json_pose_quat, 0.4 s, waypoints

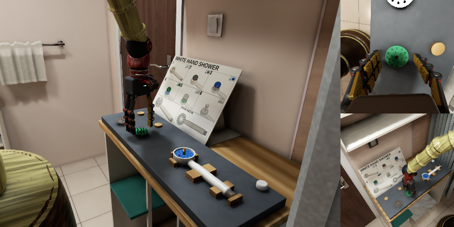R 519 303 66, -1 0 -100, 99 13 -1, 74. Camera 134 -407 422, 55 75 -36, 81 -58 2
{"arm": {"position": [0.519, 0.303, 0.066], "rotation": [0.002, -0.658, -0.753, 0.003], "gripper": 0.074}}

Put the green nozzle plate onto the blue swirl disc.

{"arm": {"position": [0.519, 0.303, 0.054], "rotation": [0.004, -0.658, -0.753, 0.004]}}
